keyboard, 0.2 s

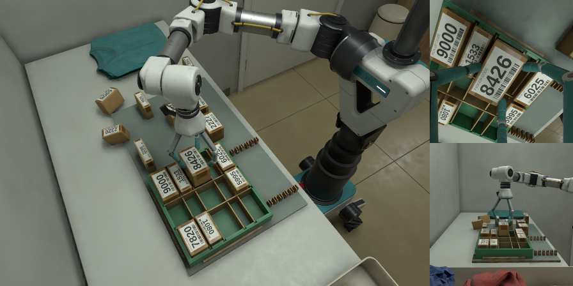R -64 751 470, 4 100 -7, 87 0 50, 75, tips 0 -43 201, 38 23 200, -37 23 200. Base. Camera 875, -1 82 57, 100 1 0

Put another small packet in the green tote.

> d1 f6 x15
